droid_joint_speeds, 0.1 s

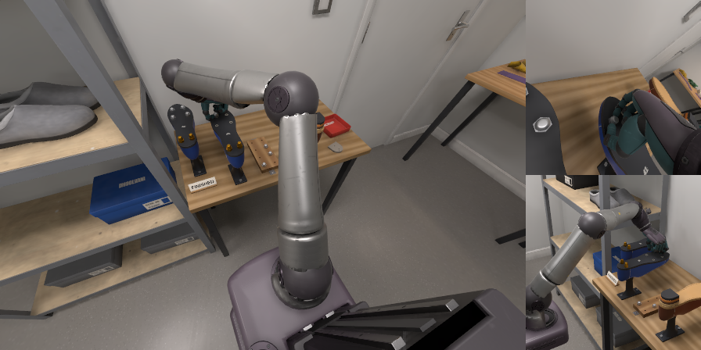R joints 14 41 47 69 -67 83 95, 657 31 168, 0 0 -100, 51 -86 0, 6, tips 19 32 106, 18 62 108, 7 44 64, -9 41 57, -22 41 51. Torso joints 508. Base. Camera 12 124 626, 56 -25 -79, -40 -91 0

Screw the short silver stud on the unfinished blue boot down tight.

[0.99, -0.12, 0.69, 0.55, 0.17, -1.31, -1.87, 0.87, -0.005, -0.002, -0.010, 0.000, 0.000, 0.000, 0.000, 0.000, 0.000, 0.000, 0.000, 0.000, 0.000, 0.000, 0.000, -0.001, 0.000, 0.000, 0.00]
